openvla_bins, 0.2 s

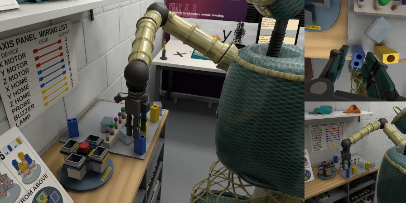R -61 108 911, -4 88 48, 47 -41 78, 42. Camera 653, 3 -88 -48

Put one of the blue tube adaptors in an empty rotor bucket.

136 129 132 128 130 129 95
